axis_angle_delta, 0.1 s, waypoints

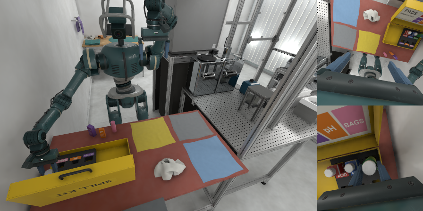R 610 -450 131, 27 -1 -96, -1 -100 1, 39. L 446 111 606, 0 0 -100, 0 -100 0, 110. Base. Camera 1117 -89 843, -75 26 -60, 30 95 4

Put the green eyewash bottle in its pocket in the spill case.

right position: -0.1 -0.1 -0.7; rotation: 0.09 -0.99 -0.13 0.1; gripper: 2.7
left position: 0.0 0.0 0.0
base: 0.0 0.0 0.0
